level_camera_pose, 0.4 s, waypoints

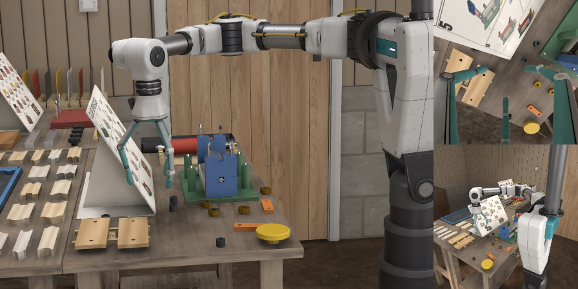R -158 482 1641, 2 100 1, 99 -2 11, 100, tips 0 -56 200, 49 28 200, -49 28 200. Base. Camera 588, -1 24 97, 100 2 0
R461620660502600501599498511100t500500500i500500500m500500500 B500500500

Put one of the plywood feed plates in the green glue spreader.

R454628634500600500599499512100
